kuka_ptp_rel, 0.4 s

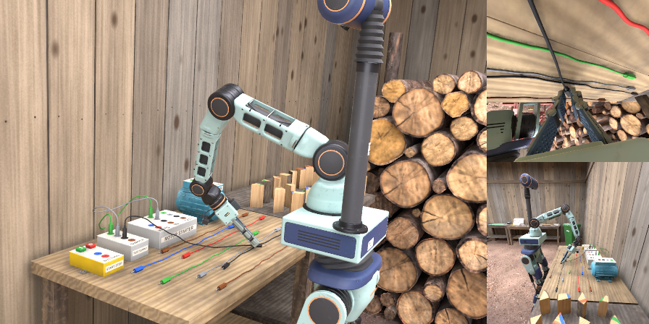R joints -14 63 -23 101 -10 54 -34, 356 -160 36, -54 -44 -72, 63 -78 0, 13. Torso joints 426. Base. Camera -438 1335 646, 49 -85 -19, -86 -51 6

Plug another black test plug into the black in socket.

PTP_REL {A1 3.28, A2 -13.34, A3 -0.83, A4 5.79, A5 4.81, A6 -1.81, A7 -4.34}
GRIP(6.0)
